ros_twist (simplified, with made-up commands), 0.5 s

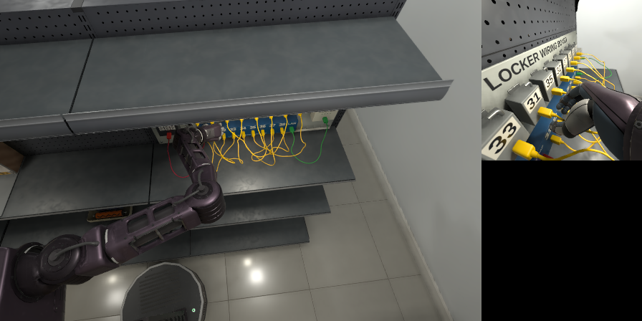R 494 -554 1254, 73 -7 -68, -15 -99 -5, 23, tips 13 22 105, 18 57 105, 3 57 105, -11 57 102, -23 59 92. Base. Camera -105 -497 2001, 48 -14 -87, -29 -96 -1

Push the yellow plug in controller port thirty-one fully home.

twist: {linear: {x: -0.028, y: 0.003, z: 0.040}, angular: {x: 0.00, y: 0.00, z: 0.00}}
gripper: {position: 0.023}
thumb: {thumb_x: 0.000, thumb_y: 0.000, thumb_z: 0.000}
index: {index_x: 0.000, index_y: 0.000, index_z: 0.000}
middle: {middle_x: 0.000, middle_y: 0.000, middle_z: 0.000}
ring: {ring_x: 0.000, ring_y: 0.000, ring_z: 0.000}
little: {little_x: 0.000, little_y: 0.000, little_z: 0.000}
cmd_vel: {linear: {x: 0.000, y: 0.000}, angular: {z: 0.000}}
